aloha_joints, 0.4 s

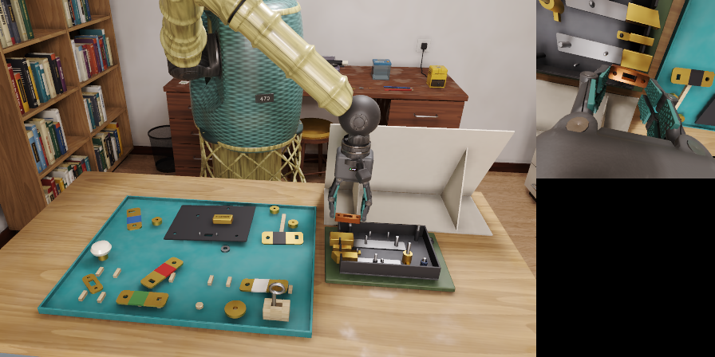R joints 126 5 43 100 129 51 89, 700 84 95, 0 -1 -100, -42 -91 1, 58. Torso joints 623. Base. Camera 1492 -305 641, -85 21 -48, 24 97 0
[2.199, 0.094, 0.759, 1.739, 2.249, 0.891, 1.551, 0.52, 0.623, 0.000, 0.000, 0.000]

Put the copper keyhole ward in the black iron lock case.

[2.139, -0.013, 0.806, 1.612, 2.271, 0.922, 1.511, 0.39, 0.623, 0.000, 0.000, -0.001]
